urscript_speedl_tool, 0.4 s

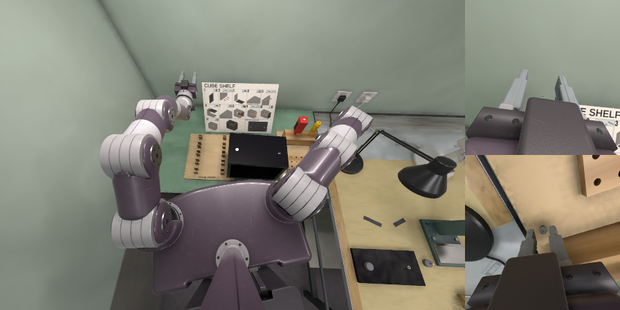R 499 900 445, 1 100 0, -98 1 21, 24. L -212 600 698, 4 -2 100, 100 5 -4, 48. Base. Camera 1753, 0 91 41, 100 0 0

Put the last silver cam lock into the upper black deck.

speedl(in_tool([-0.006, 0.000, 0.046, 0.00, 0.00, 0.01]), a=5) # right
rq_move(190) # right
speedl(in_tool([0.000, 0.000, 0.000, 0.00, 0.00, 0.00]), a=5) # left
rq_move(124) # left
set_base([0.000, 0.000, 0.000])
